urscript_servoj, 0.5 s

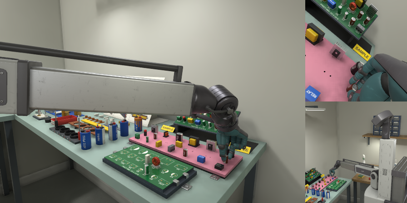R joints 24 83 303 23 -52 -39, 871 -281 24, 0 1 -100, 99 12 0, 9, tips 15 35 121, 24 60 122, 6 59 122, -8 30 72, -17 31 64. Torso joints 691. Base. Camera 309 -566 312, 64 75 -18, 76 -65 0
servoj([0.4104, 1.4513, 0.303, 0.3978, -0.9160, -0.6816])
rq_move(230)
set_thumb([0.015, 0.035, 0.121])
set_index([0.024, 0.060, 0.122])
set_middle([0.006, 0.059, 0.122])
set_ring([-0.008, 0.030, 0.072])
set_little([-0.017, 0.031, 0.064])
set_torso([0.691])
set_base([0.000, 0.000, 0.0000])

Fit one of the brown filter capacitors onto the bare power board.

servoj([0.4083, 1.4692, 0.298, 0.3811, -0.9254, -0.6507])
rq_move(255)
set_thumb([0.016, 0.041, 0.119])
set_index([0.023, 0.057, 0.121])
set_middle([0.006, 0.057, 0.121])
set_ring([-0.008, 0.028, 0.066])
set_little([-0.016, 0.030, 0.059])
